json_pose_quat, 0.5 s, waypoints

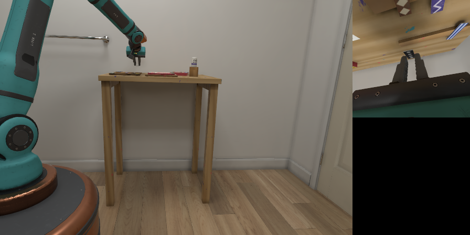R 923 -46 866, 67 23 -71, -33 94 0, 17. Camera -444 -681 869, 94 25 -23, 27 -96 3
{"arm": {"position": [0.923, -0.046, 0.866], "rotation": [0.378, -0.154, 0.911, 0.064], "gripper": 0.017}}

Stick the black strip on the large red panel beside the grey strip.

{"arm": {"position": [0.843, -0.145, 0.869], "rotation": [0.378, -0.163, 0.909, 0.070], "gripper": 0.014}}
